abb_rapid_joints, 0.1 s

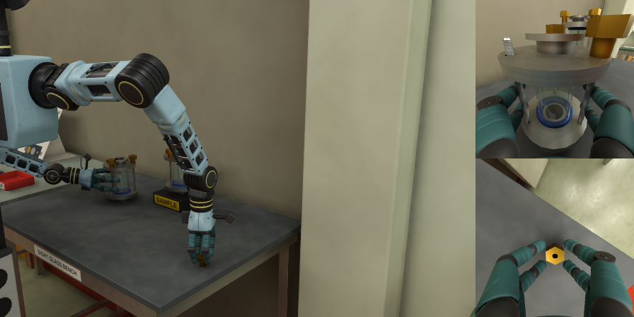R joints 39 105 -98 104 -89 32 -25, 199 -546 33, 0 0 -100, -93 -37 0, 26, tips 18 -21 131, 19 21 131, -19 21 131, -19 -21 131. L joints 19 39 -67 89 -142 -16 -92, 469 22 74, 62 -77 -17, -78 -63 0, 84, tips 19 49 132, 19 -51 132, -19 -51 132, -19 50 132. Torso joints 840. Base. Camera -738 -1191 617, 84 48 -27, 50 -87 0
T_ROB_R: MoveAbsJ [39.2,105.5,-97.6,103.6,-89.1,31.7,-25.3], vmax, fine, tool0;
T_ROB_R: g_MoveTo 25.9;
T_ROB_R: Set_thumb [18.2,-20.9,131.3];
T_ROB_R: Set_index [18.6,21.2,131.1];
T_ROB_R: Set_middle [-18.6,20.8,131.1];
T_ROB_R: Set_ring [-18.6,-21.3,131.1];
T_ROB_L: MoveAbsJ [18.6,38.9,-66.8,89.2,-142.4,-15.8,-91.6], vmax, fine, tool0;
T_ROB_L: g_MoveTo 84.5;
T_ROB_L: Set_thumb [18.5,49.4,131.6];
T_ROB_L: Set_index [18.6,-51.2,131.7];
T_ROB_L: Set_middle [-18.6,-51.3,131.9];
T_ROB_L: Set_ring [-18.6,49.5,131.8];
Set_torso [840.0];
Set_base [0.0,0.0,0.0];

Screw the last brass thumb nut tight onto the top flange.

T_ROB_R: MoveAbsJ [39.1,105.0,-97.7,103.2,-89.2,31.7,-25.1], vmax, fine, tool0;
T_ROB_R: g_MoveTo 26.3;
T_ROB_R: Set_index [18.6,21.2,131.2];
T_ROB_R: Set_middle [-18.6,20.8,131.2];
T_ROB_R: Set_ring [-18.6,-22.0,130.9];
T_ROB_L: MoveAbsJ [18.4,38.8,-66.5,89.4,-142.3,-15.3,-91.9], vmax, fine, tool0;
T_ROB_L: g_MoveTo 69.3;
T_ROB_L: Set_thumb [18.5,28.4,132.2];
T_ROB_L: Set_index [18.6,-19.5,130.7];
T_ROB_L: Set_middle [-18.6,-22.5,131.1];
T_ROB_L: Set_ring [-18.6,23.9,131.2];
Set_base [-0.1,0.0,0.0];
